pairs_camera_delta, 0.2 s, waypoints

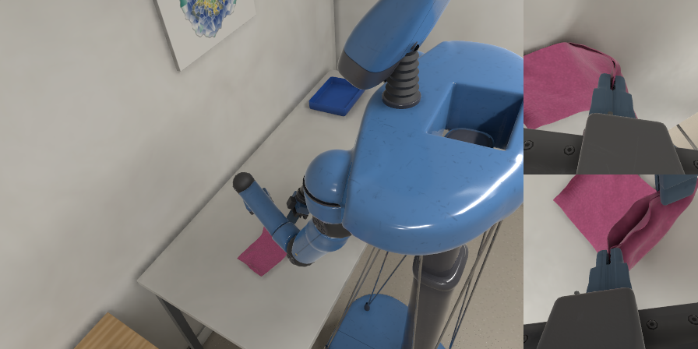R 101 184 1487, -39 77 50, -14 -59 80, 2. L 25 152 1537, 40 55 74, 86 -50 -9, 3. Base. Camera 2086, -16 -72 -68

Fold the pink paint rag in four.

R: position x=+11 y=-9 z=+16 rotation rx=+0.1 ry=-0.2 rz=+0.2 grip=-2 | L: position x=+11 y=-9 z=+16 rotation rx=-0.3 ry=-0.1 rz=+0.1 grip=+2 | base forward=+0 left=+0 turn_left=+0.0
